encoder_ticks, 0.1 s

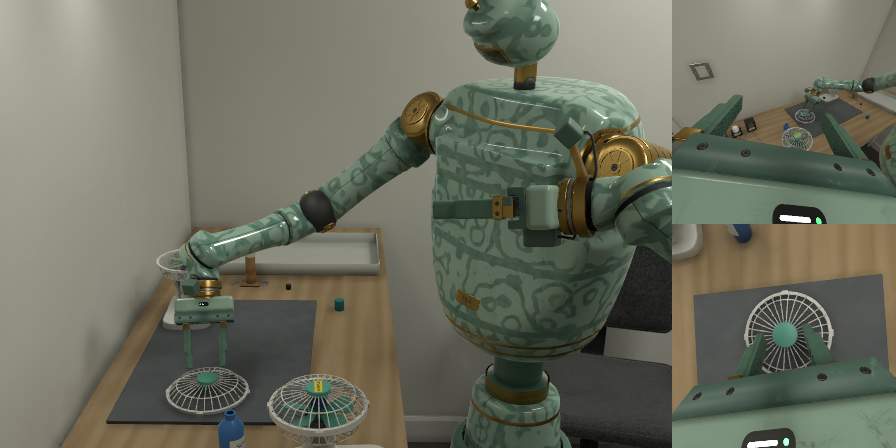R joints 38 35 -32 69 95 -84 146, 547 -280 874, 22 46 -86, 90 -44 0, 52. L joints 22 64 13 114 -76 73 -70, 435 286 1306, 46 -87 -17, -88 -41 -24, 110. Torso joints 406. Camera 1042 944 1579, -51 -80 -31, -84 54 0
2486,2451,1687,2830,3125,1094,3710,52,2301,2772,2191,3350,1183,2874,1249,110,406

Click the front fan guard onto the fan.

2486,2430,1684,2799,3105,1117,3689,52,2301,2772,2191,3350,1183,2874,1249,110,406
